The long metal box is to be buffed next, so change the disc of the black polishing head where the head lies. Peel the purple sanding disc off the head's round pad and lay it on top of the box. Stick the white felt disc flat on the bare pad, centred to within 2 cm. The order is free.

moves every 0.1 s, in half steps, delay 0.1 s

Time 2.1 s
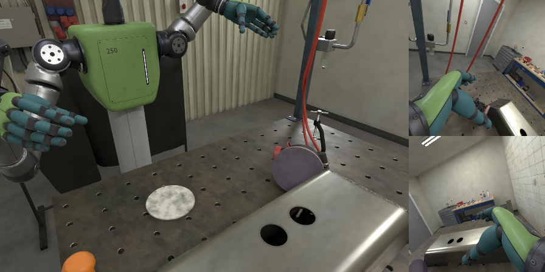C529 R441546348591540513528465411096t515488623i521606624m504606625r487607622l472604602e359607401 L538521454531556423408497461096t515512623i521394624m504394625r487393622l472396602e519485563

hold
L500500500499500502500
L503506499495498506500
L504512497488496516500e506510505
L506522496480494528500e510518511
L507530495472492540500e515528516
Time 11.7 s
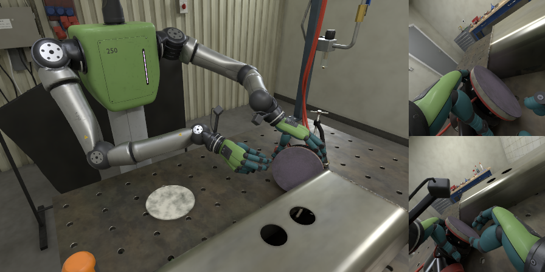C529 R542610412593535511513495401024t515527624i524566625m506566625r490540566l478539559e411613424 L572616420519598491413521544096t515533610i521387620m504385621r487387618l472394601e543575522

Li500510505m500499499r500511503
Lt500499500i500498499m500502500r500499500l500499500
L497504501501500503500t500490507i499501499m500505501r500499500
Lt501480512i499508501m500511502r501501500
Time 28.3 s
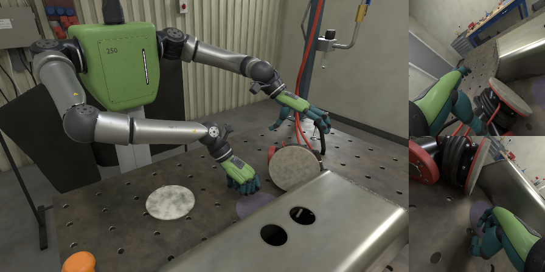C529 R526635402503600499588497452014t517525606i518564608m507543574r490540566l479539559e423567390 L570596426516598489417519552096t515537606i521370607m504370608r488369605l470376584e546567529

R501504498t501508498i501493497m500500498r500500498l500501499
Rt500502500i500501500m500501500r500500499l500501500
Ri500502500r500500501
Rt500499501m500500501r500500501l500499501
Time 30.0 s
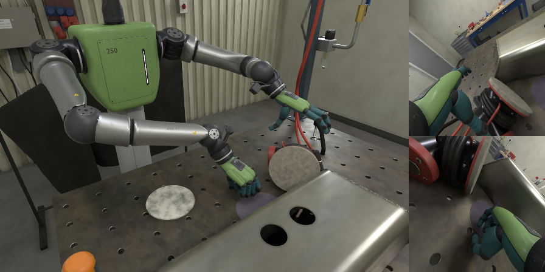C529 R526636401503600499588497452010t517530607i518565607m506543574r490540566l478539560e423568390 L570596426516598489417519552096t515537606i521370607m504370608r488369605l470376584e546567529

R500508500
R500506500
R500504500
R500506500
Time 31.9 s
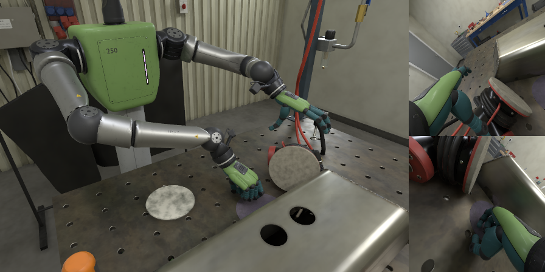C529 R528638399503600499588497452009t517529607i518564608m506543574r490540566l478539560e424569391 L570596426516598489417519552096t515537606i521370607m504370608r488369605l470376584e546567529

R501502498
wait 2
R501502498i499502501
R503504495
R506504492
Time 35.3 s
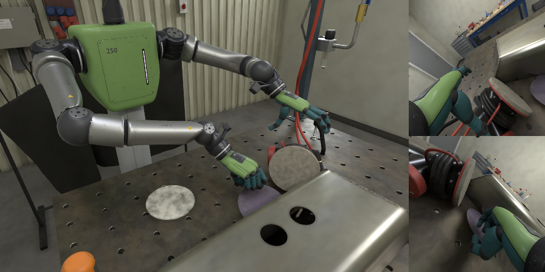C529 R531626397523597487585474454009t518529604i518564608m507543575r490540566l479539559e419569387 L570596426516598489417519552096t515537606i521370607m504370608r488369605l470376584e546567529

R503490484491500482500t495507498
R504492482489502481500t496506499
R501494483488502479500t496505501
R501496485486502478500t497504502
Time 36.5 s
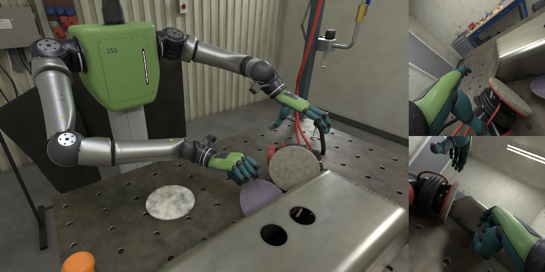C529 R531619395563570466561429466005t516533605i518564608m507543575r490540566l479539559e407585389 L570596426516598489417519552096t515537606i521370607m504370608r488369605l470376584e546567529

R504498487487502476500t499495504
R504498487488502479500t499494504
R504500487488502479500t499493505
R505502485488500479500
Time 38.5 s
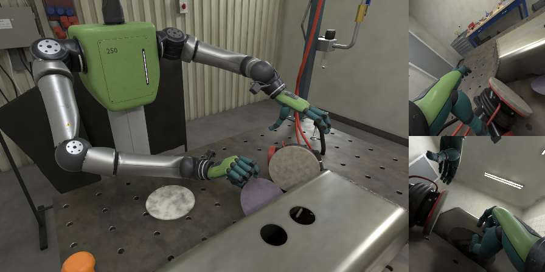C529 R533616391579542456536409479010t517529606i518564608m507543575r490540566l479539559e407593395 L570596426516598489417519552096t515537606i521370607m504370608r488369605l470376584e546567529

R515492492506506512500
R513492491506506510500e514486498
R514494493506506510500
hold
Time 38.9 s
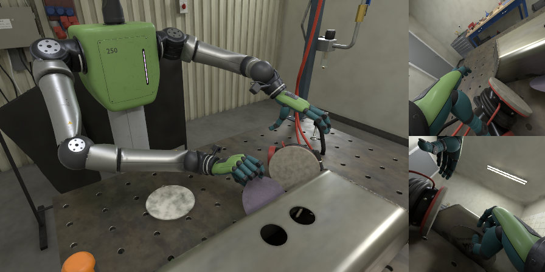C529 R536614389574550454542413474010t517529606i518564608m507543575r490540566l479539559e410591395 L570596426516598489417519552096t515537606i521370607m504370608r488369605l470376584e546567529

hold
hold
hold
hold
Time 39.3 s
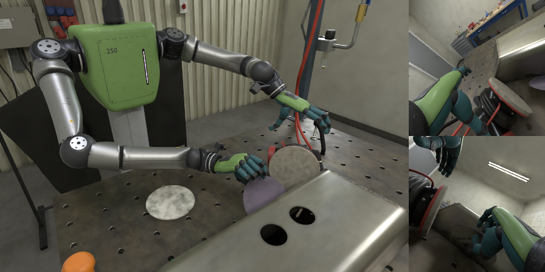C529 R537614389572552454544415472010t517529606i518564608m507543575r490540566l479539559e411590395 L570596426516598489417519552096t515537606i521370607m504370608r488369605l470376584e546567529

Rt500497504i500503505m499500504
Rt500487514i498517515m499505522
Rt501475517i502531517m498528543
Rt501467512i505534509m499552543
Rt498472503i507522501m499551526
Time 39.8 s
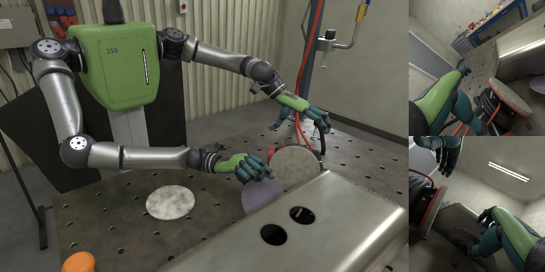C529 R537614389572552454544415472062t518505624i519595626m504568618r490540566l479539559e411590395 L570596426516598489417519552096t515537606i521370607m504370608r488369605l470376584e546567529

Rm503536508
Rt497493499i502504500m502518501
Ri501502500
hold
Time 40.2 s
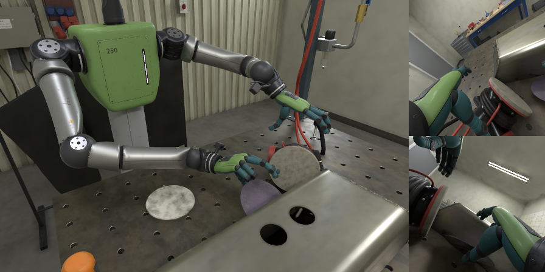C529 R537614389572552454544415472096t515488623i523606624m506606626r490540566l479539559e411590395 L570596426516598489417519552096t515537606i521370607m504370608r488369605l470376584e546567529

Ri500499500m500500499
Rt500505501i500494501m500494499
R496502503t500511501i500489501m500488500
R494502504t500515501i500486501m500487500
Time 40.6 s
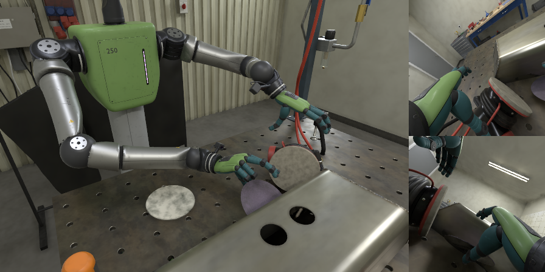C529 R536614389572552454544415472091t515493624i524599625m506600625r490540566l479539559e411590395 L570596426516598489417519552096t515537606i521370607m504370608r488369605l470376584e546567529

R494502504t500513500i500488500m500487500
R494502504t500512500i500489500m500488500
R493504505t500513500i500489500m500488500
Rt500514500i500488500m500488500
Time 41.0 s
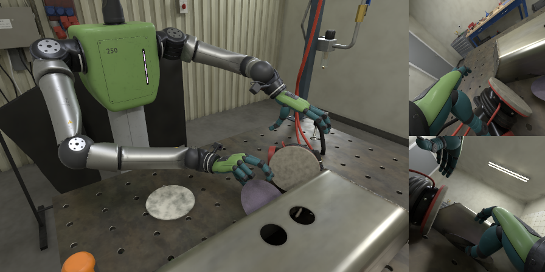C529 R535615390572552454544415472059t515510624i523584626m506584625r490540566l479539559e409591395 L570596426516598489417519552096t515537606i521370607m504370608r488369605l470376584e546567529

Rt500512500i500488500m500488500
Rt500506500i500491500
Rm500495500
Rt500502500i500494500m500495500
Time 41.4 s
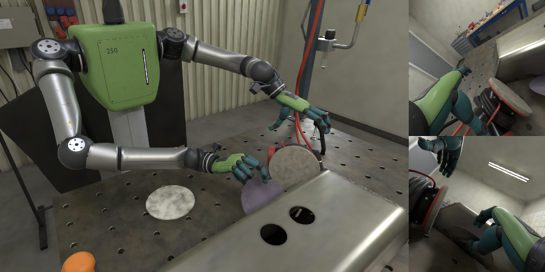C529 R535615390572552454544415472036t515520624i523571626m506572625r490540566l479539559e409591395 L570596426516598489417519552096t515537606i521370607m504370608r488369605l470376584e546567529

Rt500503500i500494500m500495500
Rt500504500i500494500m500495500
Rt500505500i500494500m500495500
Rt500505500i500494500m500495500
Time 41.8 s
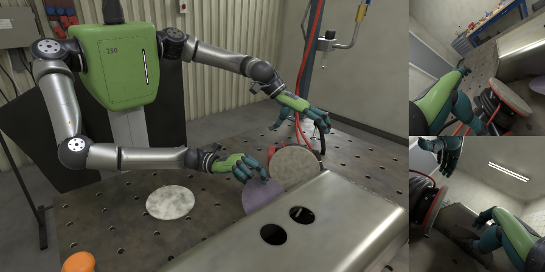C529 R535615390572552454544415472028t515523625i524565626m506567625r490540566l479539559e409591395 L570596426516598489417519552096t515537606i521370607m504370608r488369605l470376584e546567529

Rt500505500i500494500m500495500
Rt500505500i500494500m500495500
Rt500505500i500494500m500495500
Rt500505500i500494500m500495500
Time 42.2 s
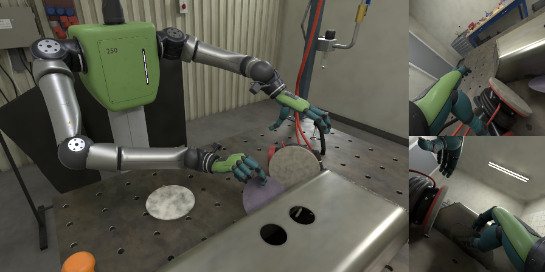C529 R535615390572552454544415472013t515530625i524557626m506560625r490540566l479539559e409591395 L570596426516598489417519552096t515537606i521370607m504370608r488369605l470376584e546567529

Rt500505500i500494500m500495500
Rt500506500m500495500
Rt500506500i500497499m500495500
Rt500506500m500495500
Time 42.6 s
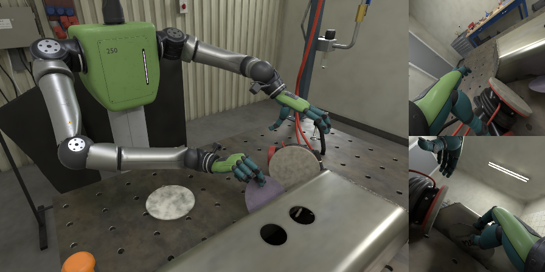C529 R535615390572552454544415472002t515536625i524551626m506553625r490540566l479539559e409591395 L570596426516598489417519552096t515537606i521370607m504370608r488369605l470376584e546567529

Rt500502499i500496499m500499499
Rt501514494i497490496m500495496r500501498l500500499
Rt503526488i495483493m499490493r500500497l500500497
Rt504533483i494481491m499487492
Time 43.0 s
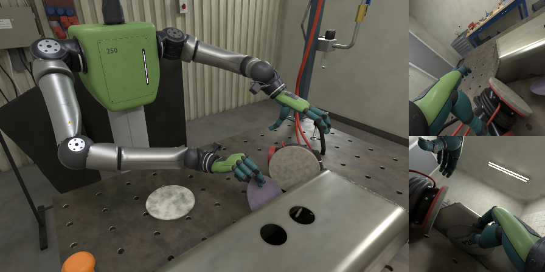C529 R535615390572552454544415472000t515539624i523550626m506551624r490540564l478539558e409591395 L570596426516598489417519552096t515537606i521370607m504370608r488369605l470376584e546567529

Rr500500497l501501497
Ri496481491r500500497l501501498
Rl501501498
Rm501487493r500500497l500500498
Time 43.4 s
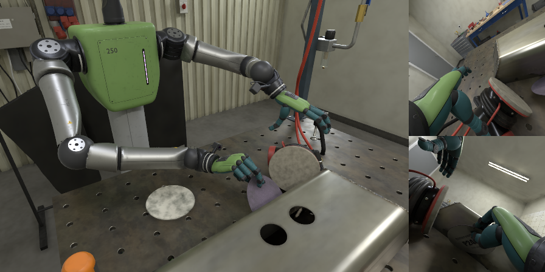C529 R535615390572552454544415471000t515539624i524550626m504550623r490540561l479540555e409591395 L570596426516598489417519552096t515537606i521370607m504370608r488369605l470376584e546567529

hold
R488490506r500501497l500500498
R470476517
R458464518
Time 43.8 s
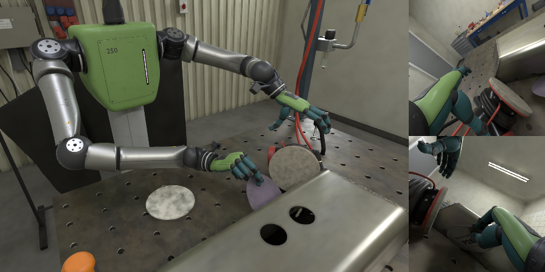C529 R532612392571553454544415471000t515539624i524549625m505550624r490541558l479541553e407591393 L570596426516598489417519552096t515537606i521370607m504370608r488369605l470376584e546567529

R457458511499500497500m500487492r499501499l500501499e466490475
R458450495496502494500e466484473
R460440481492504489500e466482473
R463432467491506487500r500501499l500501499e466480473
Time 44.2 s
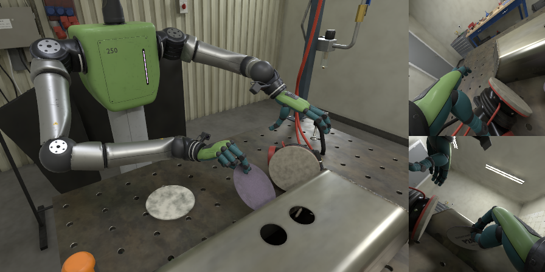C529 R522601391573548451540412473000t515539624i524548625m507550624r490542557l478541552e399588388 L570596426516598489417519552096t515537606i521370607m504370608r488369605l470376584e546567529

R465428457489506486500e466478475
R466430451487506485500e466478475
R466436442488506483500e465478477
R467450434490506484500e463480480
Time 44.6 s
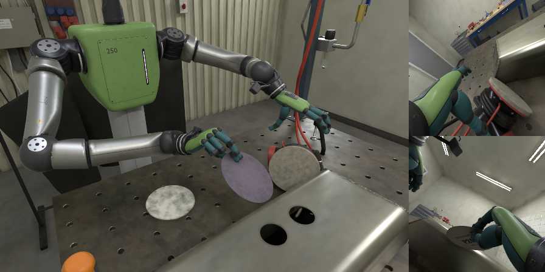C529 R515586381575535444529406479000t515539624i524548625m507550624r490542556l478542551e391583382 L570596426516598489417519552096t515537606i521370607m504370608r488369605l470376584e546567529

R469468425491506487500e464482483
R471486417490504489500e465486485
R472500409492504489500e468490489
R470506404492504489500e473490492
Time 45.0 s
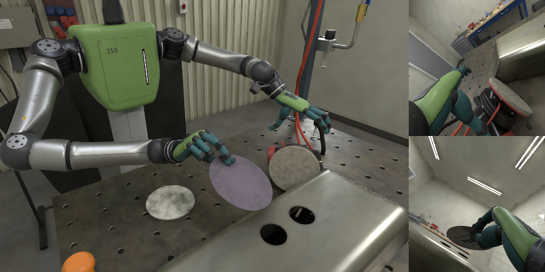C529 R508582363576525440520403485000t515539624i524548625m507550624r490542556l478542551e384580379 L570596426516598489417519552096t515537606i521370607m504370608r488369605l470376584e546567529

R472508405494504490500e479492492
R472510405494504490500e487492496
R474512410494504490500e493494497
R479516423495504493500
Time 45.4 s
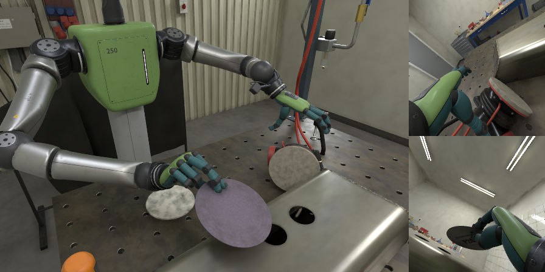C529 R502583342576516437512401490000t515539624i524548625m507550624r490542556l478542551e380578378 L570596426516598489417519552096t515537606i521370607m504370608r488369605l470376584e546567529

R486520440496504494500
R494526457497502496500
R499532473
R503536484
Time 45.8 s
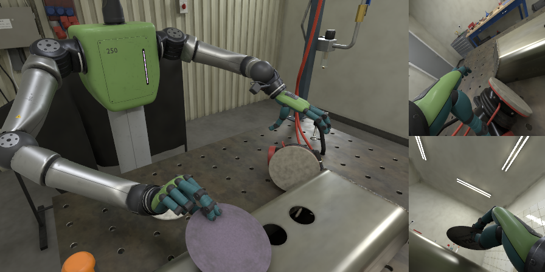C529 R500588332575512436509401492000t515539624i524548625m507550624r490542556l478542551e383580379 L570596426516598489417519552096t515537606i521370607m504370608r488369605l470376584e546567529

R506536492
R503532493
R503526495
R504516495
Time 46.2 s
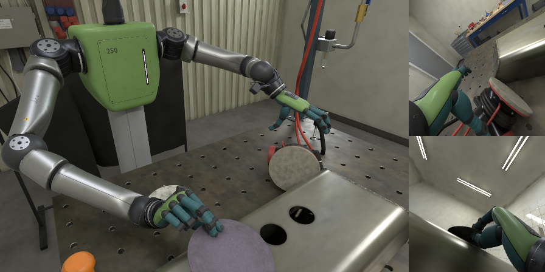C529 R501594331576512436509401492000t515539624i524548625m507550624r490542556l478542551e386582380 L570596426516598489417519552096t515537606i521370607m504370608r488369605l470376584e546567529

R503508499
R500502500
hold
Rt505531485i494484492r500501500 Lt501499501i500501501m500501501r500501501l500501501
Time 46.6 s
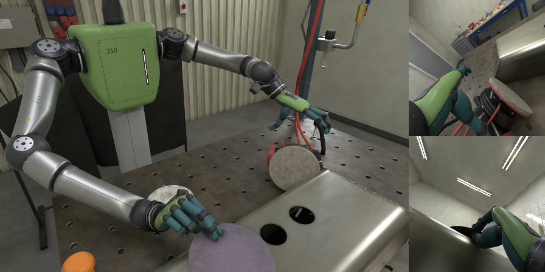C529 R502596330575512435509401492000t515539624i524548625m507550624r490542556l478542551e387583381 L570596426516598489417519552096t515537606i521370607m504370608r488369605l470376584e546567529

R500498500t502515495i497492497m499494497 L481506517493504497500t500494506i500506506m500506506r500506505l502506507
Rt499500500i501500500m500500501r500499500 L449512542484512492500t500488510i500512510m500512510r500512510l502510510
R500496500t500499500i500501500m500501500r500499500 L429518561479516488500t500489509i500512510m500512510r500512510l501512511
Rt500499499i500502500m500502499 L422520565476516486500t500491506i500513509m500513509r500512509l501511509
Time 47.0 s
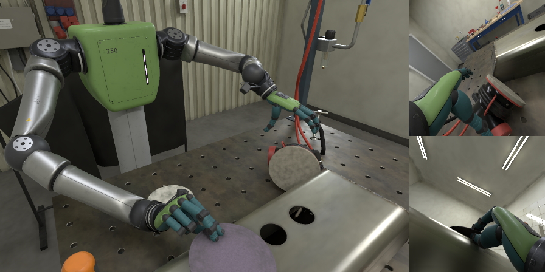C529 R502596330575512436509401492000t515536625i525549625m507551625r490542556l478542551e387583381 L561598433521595479422529555096t515527615i521380616m504380617r488380614l472386595e544567542

Rt500499499i500503501m500502499 L423520563475516488500t500494503i500513508m500513508r500513508l500510508
Rt500498499i501505501m500504500 L423520563477518489500t500496502i500513507m500513506r500514506l500510506
Rt500492500i501516499m500510501r500498502l500499501 L424520561477518489500t500496502i500513505m500513503r500514503l500510506e476458584
Rt500489500i500518499m500510501r500499506l501497503 L426520562477516489500t500495503i500512502m500512501r500512501e477454571
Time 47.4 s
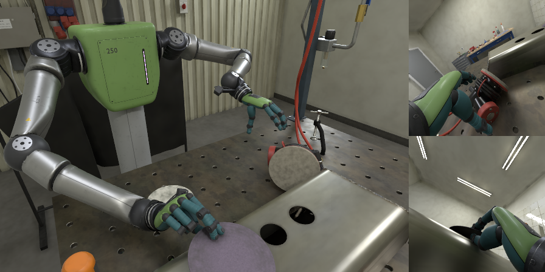C529 R502595330575512436509401492002t515536623i524551626m507554624r490542556l478542551e387582381 L547601444526588461432545557096t515520618i521394624m504394625r488394621l472397603e540564558

Rt499487501i499512499r500499505l501498506 L425520564477516489500t500492505i500510501m500512500r500512500
Rt499488502i499504500l500499504 L426520562477516489500t500491504i500510500m500512500r500512500l501505502
R496506509t499488502i500498500r500500502l500500502 L427522560477518489500t500488503i500511500m500512500r500512500l501509503
R484506524t499485502i500499500m500502500r500500502l500500502 L430520559475516488500t500486502i500511500m500512500r500512500l500509503
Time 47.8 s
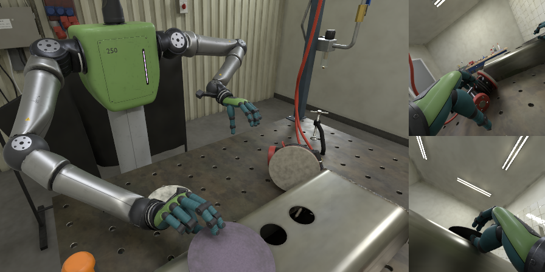C529 R501594330575512435509401492017t516531623i524565625m507563625r490540562l478540556e386582381 L531604457528577443444562555088t515512623i521409626m504409625r488410622l472405607e535554571

R474506536501498503500t499479501i500506500m500508500r500500502e463498494 L429520561476516486500t500487501i500511500m500512500r500512500l500509502
R469502541501496507500t499473499i500512500m500513500r500500502 L430520558476516486500t500489500i500511500m500512500r500512500l500511501
R468496544500492513500t500470498i500516500m500516501r500500502l500500502 L432522559476516486500t500490500i500512500m500512500r499511500l500512500
R465492550499488520500t500482498i500518500m500517500r500500502 L432522559476516486500t500490500i500505500m500505500r499505500l500511500
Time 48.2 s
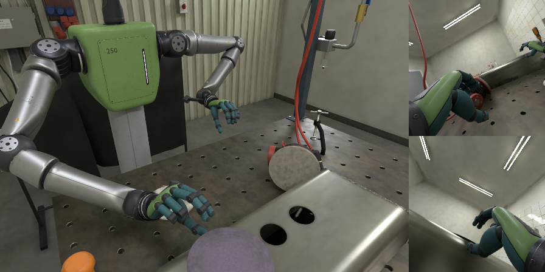C529 R496595338576516437513401491049t515509624i524573625m507573625r490540564l478540558e379582379 L515608469527562427458576549057t515496625i521423626m504425625r488425622l473419610e533552576

R462490551501484525500t500491501i500518500m500517500 L430522558476516486500t500490500i500506500m500504500r500503500l500504500
R461494550504482529500t500494502i500516500m500518500r500500501l501499501 L430526553476516486500t500489500l500504500
R462502542503480530500t500493501i500516500m499518500e433452488 L435530542476516486500t500489500
R463508536503480530500t500494499i500513499m499514500e443452490 L436534532476516486500t500496499i500503499m500502499
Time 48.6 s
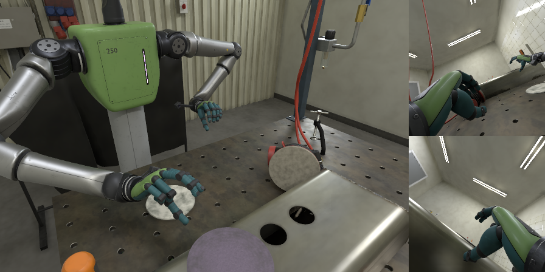C529 R488595349578532446533406492088t515493624i524595626m507595626r490540566l479539560e364576377 L499612481522545414472588539038t515483625i521430626m504430626r488430622l472427609e530558578

R467514528503482530500e450456494 L436540523474516485500t501487497i500507498m500504499
R468518525503482530500m500503500 L438544515474516485500t500499500i500500499m500501500e476578486
R467520522505480531500 L439546511476516486500t500493499i500502500m500501500
R467522522505480531500 L439546507476516484500t500502501i500496501m500498500
